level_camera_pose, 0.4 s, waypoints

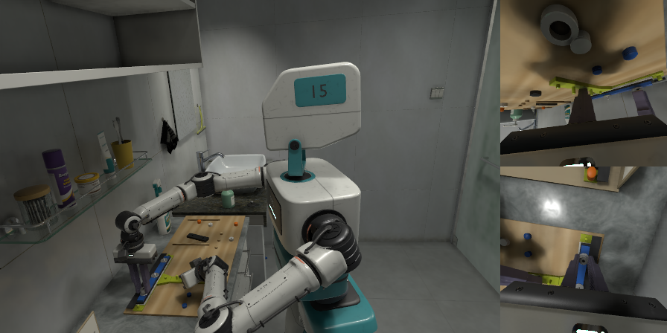R -416 712 848, 0 100 0, -99 0 11, 21. L -288 730 921, -56 56 61, -73 0 -68, 0. Base. Camera 765, -2 33 94, 100 7 0
R396678462500600500401500511021 L428682480444556561427500432000 B500500500

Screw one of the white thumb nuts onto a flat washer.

R396679462500600501405500530013 L428684480444558560427500432000
